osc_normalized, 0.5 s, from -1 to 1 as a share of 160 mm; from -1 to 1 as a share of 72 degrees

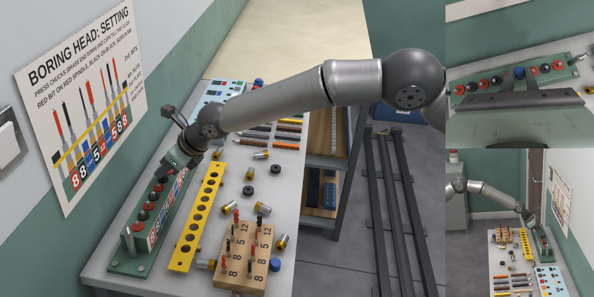R 840 -35 918, 63 -11 -77, -18 -98 0, 23. Base. Camera 524 651 1515, 19 -79 -59, -97 -22 -2

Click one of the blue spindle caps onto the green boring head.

[0.014, -0.003, -0.156, -0.002, 0.007, 0.000, 1.00, 0.000, 0.000, 0.000]
